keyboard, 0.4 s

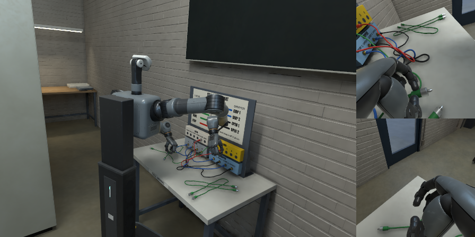R 301 579 1262, 50 86 -11, -51 19 -84, 8, tips 17 29 108, 25 64 109, 6 44 75, -13 40 66. L -27 750 1604, -18 96 -20, -83 -4 56, 0, tips 15 -34 107, 25 -56 109, 6 -44 67, -13 -42 59. Base. Camera 807, 2 27 96, 100 -6 0

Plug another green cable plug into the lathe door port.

L> a20 r26 w27 e24 thumb 0 -2 -1 index 0 2 -2 middle 0 0 -2 ring 0 -1 -1
